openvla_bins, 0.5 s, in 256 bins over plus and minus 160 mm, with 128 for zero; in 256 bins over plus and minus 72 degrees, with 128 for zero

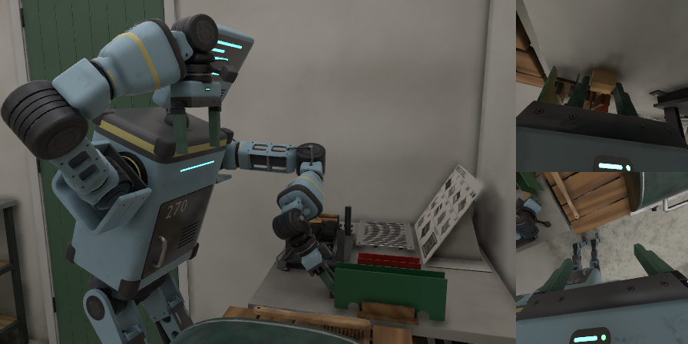R -117 -55 826, 2 98 18, -41 17 -90, 110. L 206 306 1121, 58 81 7, 12 -18 98, 44. Base. Camera 532, -2 -98 -18

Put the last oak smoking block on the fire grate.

128 128 128 128 128 128 255 129 128 128 128 128 128 85 128 128 128
